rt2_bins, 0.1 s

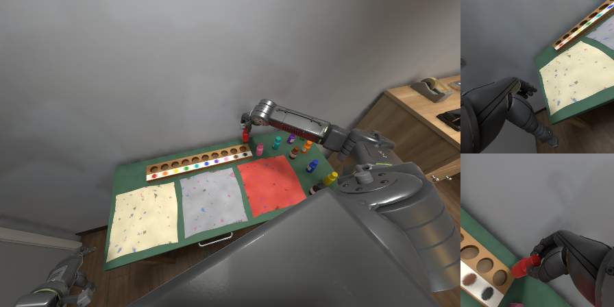R 544 -346 942, 1 0 -100, 99 -15 1, 15, tips 13 25 104, 20 53 106, 5 52 104, -9 36 47, -18 35 43. L 300 301 938, 0 0 -100, -100 0 0, 81, tips 13 10 103, 18 -89 104, 3 -90 105, -11 -90 102, -24 -88 86. Base. Head -28 55. Camera 115 -34 1501, 51 -27 -82, -47 -88 0

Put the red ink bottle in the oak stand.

0 131 146 128 128 128 131 253 128 128 128 128 128 128 128 128 128 128 128 128 128 128 128 128 128 128 128 128 128 0 128 128 128 128 128 128 128 128 128 128 128 128 128 128 128 128 128 128 128 128
